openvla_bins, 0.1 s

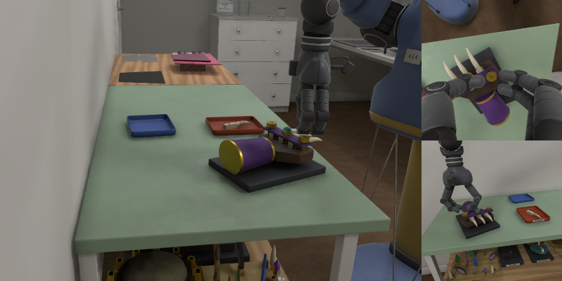R 212 -24 944, -3 94 34, -2 34 -94, 24, tips 0 -24 158, 15 23 160, -15 22 160. Camera 1225, 3 -94 -34

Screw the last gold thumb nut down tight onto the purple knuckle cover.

127 131 130 128 128 128 45 128 128 128 128 128 128 128 128 128
